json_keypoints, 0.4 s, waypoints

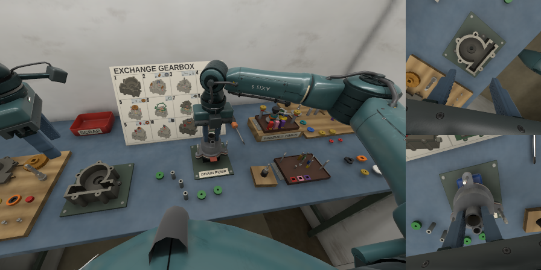R 473 -94 974, -1 1 -100, 1 -100 -1, 27. L 399 288 1087, 1 0 -100, -91 -42 -1, 58. Base. Head -9 45. Camera 110 -12 1352, 70 -11 -70, -15 -99 0
{"right": {"points": [474.5, -95.2, 1094.2, 472.7, -71.1, 974.3, 473.2, -117.7, 974.0]}, "left": {"points": [398.4, 288.6, 1206.6, 364.1, 271.7, 1086.4, 434.5, 304.4, 1086.8]}, "base": [0.0, 0.0, 0.000], "head": [-0.149, 0.780]}

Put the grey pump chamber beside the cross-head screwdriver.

{"right": {"points": [474.5, -95.5, 1104.6, 472.9, -84.6, 984.7, 473.1, -104.7, 984.6]}, "left": {"points": [398.5, 288.5, 1206.7, 364.2, 271.5, 1086.5, 434.7, 304.2, 1086.9]}, "base": [-0.4, -0.4, 0.000], "head": [-0.152, 0.780]}
